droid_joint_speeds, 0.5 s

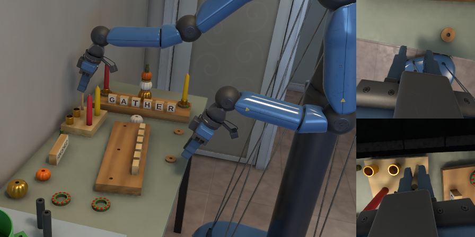R joints 9 39 47 -2 -68 6, 712 -320 125, 30 -8 -95, -26 -97 0, 12. L joints -20 -21 118 0 -72 0, 378 107 105, 40 -15 -90, -34 -94 0, 33. Torso joints 792. Base. Camera 685 1208 803, -21 -86 -46, -98 18 11

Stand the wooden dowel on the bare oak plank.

[-0.02, -0.06, 0.35, 0.00, -0.28, 0.01, 1.00, 0.00, 0.00, 0.00, 0.00, 0.00, 0.00, 0.65, 0.000, 0.000, 0.000, 0.000]
